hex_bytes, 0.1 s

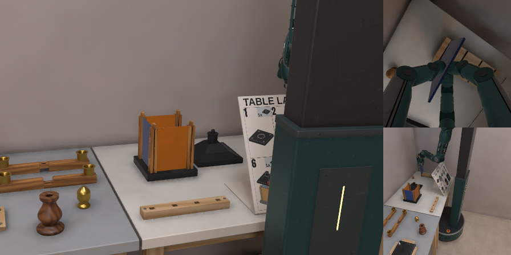R 376 426 1647, 29 94 20, 42 6 -90, 1, tips 0 -11 153, 6 4 152, -7 4 152. Base. Camera 1350, 2 31 95, 100 -5 0

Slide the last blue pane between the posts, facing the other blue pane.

7367FB73184F7F672CFFF8008008008008008008017F37F7800800800
